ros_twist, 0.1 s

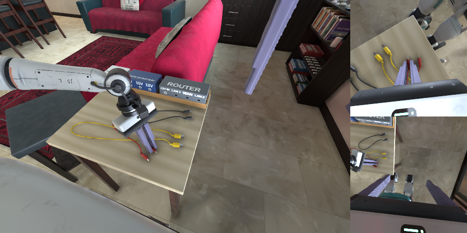R 363 -83 347, 0 0 -100, 0 -100 0, 128. L 360 207 15, -10 -29 -95, -95 32 0, 10. Base. Camera 143 29 483, 62 24 -75, 37 -93 0

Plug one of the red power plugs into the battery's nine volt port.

right_twist: {linear: {x: 0.000, y: 0.000, z: 0.000}, angular: {x: 0.00, y: 0.00, z: 0.00}}
right_gripper: {position: 0.128}
left_twist: {linear: {x: 0.003, y: 0.004, z: 0.039}, angular: {x: 0.00, y: 0.00, z: 0.00}}
left_gripper: {position: 0.000}
cmd_vel: {linear: {x: 0.000, y: 0.000}, angular: {z: 0.00}}
